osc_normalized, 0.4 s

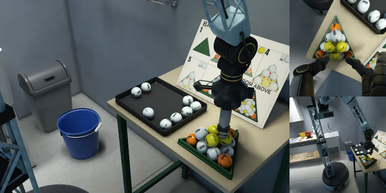R 391 -589 113, 9 2 -100, 95 30 9, 47, tips 0 -36 176, 30 121 160, 0 34 178, -30 124 158. Camera -353 -852 736, 66 51 -56, 59 -80 -3

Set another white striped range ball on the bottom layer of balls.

[0.117, 0.257, 0.046, -0.052, -0.096, -0.402, 0.38, 0.000, 0.000, 0.000, 0.000, 0.000, 0.000, 0.000, 0.000, 0.000, 0.000, 0.009, -0.008]
